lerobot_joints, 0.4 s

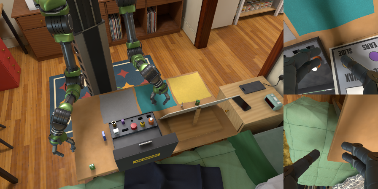R joints 35 11 102 -26 -78 -116, 520 -551 86, 31 -3 -95, 9 100 0, 41, tips 0 -30 146, 12 29 147, -12 29 147. L joints -23 21 97 -33 -91 -119, 624 53 128, 11 -12 -99, 72 69 0, 38, tips 0 28 146, 12 -27 147, -12 -27 147. Torso joints 619. Base. Camera 1204 -511 1198, -51 38 -77, 63 78 -4
{"right_j1.pos": 34.9, "right_j2.pos": 11.5, "right_j3.pos": 101.9, "right_j4.pos": -26.3, "right_j5.pos": -78.1, "right_j6.pos": -115.8, "right_grip.pos": 33, "right_thumb_x.pos": 0.0, "right_thumb_y.pos": -29.6, "right_thumb_z.pos": 145.7, "right_index_x.pos": 11.5, "right_index_y.pos": 28.7, "right_index_z.pos": 147.0, "right_middle_x.pos": -11.5, "right_middle_y.pos": 29.0, "right_middle_z.pos": 146.8, "left_j1.pos": -22.7, "left_j2.pos": 21.2, "left_j3.pos": 97.0, "left_j4.pos": -32.9, "left_j5.pos": -91.0, "left_j6.pos": -118.6, "left_grip.pos": 30, "left_thumb_x.pos": 0.0, "left_thumb_y.pos": 28.0, "left_thumb_z.pos": 146.0, "left_index_x.pos": 11.5, "left_index_y.pos": -27.1, "left_index_z.pos": 146.8, "left_middle_x.pos": -11.5, "left_middle_y.pos": -26.7, "left_middle_z.pos": 146.7, "t1.pos": 619.4, "forward.pos": 0.0, "left.pos": 0.0, "turn_left.pos": 0.0}

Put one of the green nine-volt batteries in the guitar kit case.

{"right_j1.pos": 34.9, "right_j2.pos": 11.5, "right_j3.pos": 101.9, "right_j4.pos": -26.3, "right_j5.pos": -78.1, "right_j6.pos": -115.8, "right_grip.pos": 33, "right_thumb_x.pos": 0.0, "right_thumb_y.pos": -29.4, "right_thumb_z.pos": 145.7, "right_index_x.pos": 11.5, "right_index_y.pos": 29.0, "right_index_z.pos": 147.0, "right_middle_x.pos": -11.5, "right_middle_y.pos": 29.2, "right_middle_z.pos": 146.8, "left_j1.pos": -11.2, "left_j2.pos": 22.1, "left_j3.pos": 95.7, "left_j4.pos": -25.6, "left_j5.pos": -84.4, "left_j6.pos": -132.4, "left_grip.pos": 30, "left_thumb_x.pos": 0.0, "left_thumb_y.pos": 28.4, "left_thumb_z.pos": 146.0, "left_index_x.pos": 11.5, "left_index_y.pos": -26.1, "left_index_z.pos": 146.8, "left_middle_x.pos": -11.5, "left_middle_y.pos": -26.0, "left_middle_z.pos": 146.6, "t1.pos": 619.4, "forward.pos": 0.0, "left.pos": 0.0, "turn_left.pos": 0.0}
